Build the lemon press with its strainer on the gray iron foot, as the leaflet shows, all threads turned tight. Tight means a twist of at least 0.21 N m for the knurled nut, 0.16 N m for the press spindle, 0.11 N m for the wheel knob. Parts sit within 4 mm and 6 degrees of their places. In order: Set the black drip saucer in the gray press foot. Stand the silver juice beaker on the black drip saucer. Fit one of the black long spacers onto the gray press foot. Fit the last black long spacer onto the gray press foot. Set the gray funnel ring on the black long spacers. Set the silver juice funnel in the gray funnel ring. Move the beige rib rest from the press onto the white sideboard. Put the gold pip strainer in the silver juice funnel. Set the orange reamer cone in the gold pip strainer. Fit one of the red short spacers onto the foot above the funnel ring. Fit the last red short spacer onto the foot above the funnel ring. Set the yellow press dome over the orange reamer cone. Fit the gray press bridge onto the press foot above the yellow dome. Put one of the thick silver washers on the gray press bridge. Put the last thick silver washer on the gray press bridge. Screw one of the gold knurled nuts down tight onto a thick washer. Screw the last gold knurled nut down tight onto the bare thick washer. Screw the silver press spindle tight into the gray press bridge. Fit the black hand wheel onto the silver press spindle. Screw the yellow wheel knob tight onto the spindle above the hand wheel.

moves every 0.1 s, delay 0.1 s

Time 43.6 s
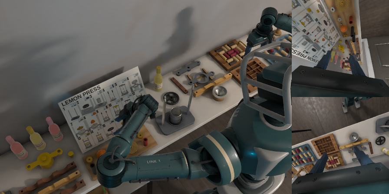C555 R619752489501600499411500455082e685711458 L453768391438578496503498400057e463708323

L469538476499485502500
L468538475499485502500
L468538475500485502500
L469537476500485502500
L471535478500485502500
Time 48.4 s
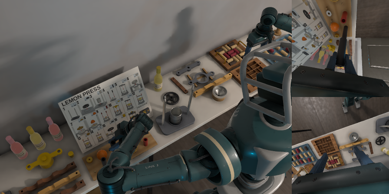C555 R619752489501600499411500455082e685711458 L453783382433574491513499401024e463716322

L550501523500511500500e498502545
L550501523500511500500
L550500523500511500500
L550498524499510499500e510506556
L549495526500510499500e513503555
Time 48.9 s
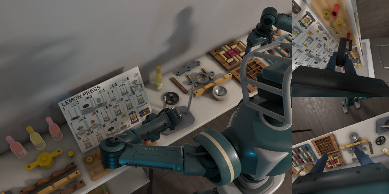C555 R619752489501600499411500455082e685712458 L483783397433574506490499401024e463718354

L547491528500511500500e517501553
L544487529500512500500e522487553
L542483531500512500500e528468552
L538478533500511500500e530458544
L535473534500511499500e532457533
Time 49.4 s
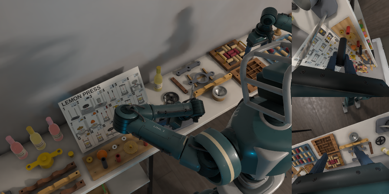C555 R619752488501600499411500455082e685711458 L505778412436574519471499404024e473712378

L533471534500511499500e529461524
L532469534500511500500e526472519
L531469535500511500500e521480514
L530468535500511500500e521483512
L530468535500511500500e521484511
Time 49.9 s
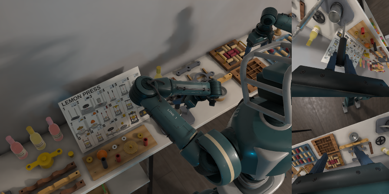C555 R619752489501600499411500455082e685711458 L523762431441575531452499412024e488694391

L531469534501511500500e521485510
L530471533501511500500e521487509
L526475530500510500500e519490508
L519487522500507500500
L511501512501504500500
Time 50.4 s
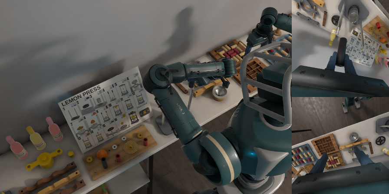C555 R619752489501600499411500455082e685711458 L540745451449575543435499424024e501686398

L504505505
hold
hold
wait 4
L500503500
L499507500499500500500
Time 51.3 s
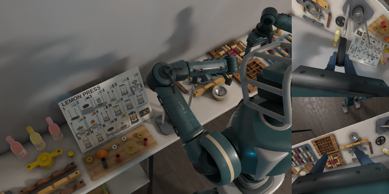C555 R619752489501600499411500455082e685712458 L542746453450574545433500426024e502687399

L499509500
L499510501
L500513500
L500516500
L500517500
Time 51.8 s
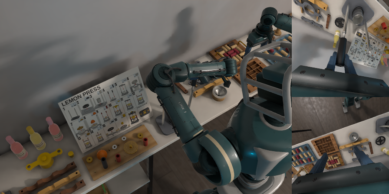C555 R619752489501600499411500455082e685712458 L541752453450575544433499426024e502691400

L500515500
L501513499
L501509500
L500505500
hold
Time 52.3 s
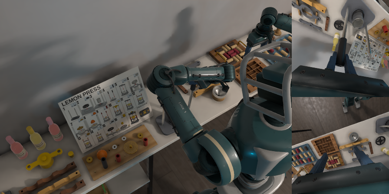C555 R619752489501600499411500455082e685712458 L542759453450575544433499426024e502694402

hold
hold
L500507500
L500516500e502506503
L500525500e504510505
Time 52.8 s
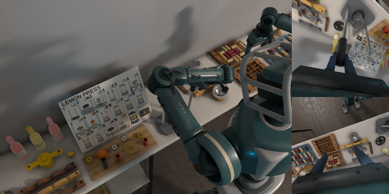C555 R619752488501600499411500455082e685711458 L541761453450575544433499426024e502695402

L500531500e503516506
L501535500e504520507
L501535500e506520507
L500534500
L500534500
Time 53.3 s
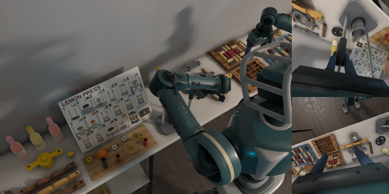C555 R619752489501600499411500455082e685711458 L542781453450575544433499426024e505706406

L500534499
L500535499e506520504
L500534500e507519504
L501534500e508522503
L500534500e507522502
